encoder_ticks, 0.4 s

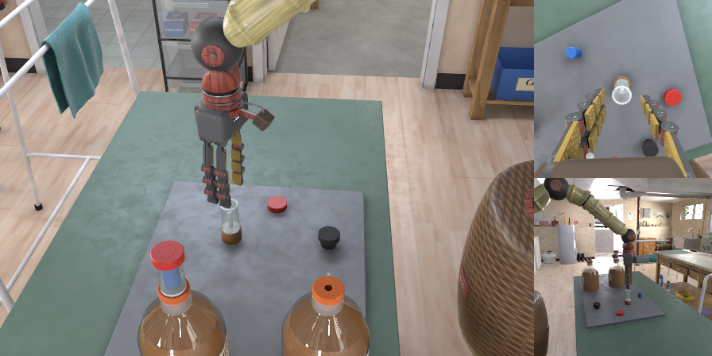R joints 3 21 25 82 0 51 21, 657 -32 145, 1 0 -100, -41 -91 0, 54. Torso joints 244. Camera 524 785 799, 6 -79 -61, -100 -6 -2
2082,2289,2332,2983,2048,2629,2289,54,244

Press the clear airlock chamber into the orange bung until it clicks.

2081,2319,2351,2977,2047,2587,2291,54,244
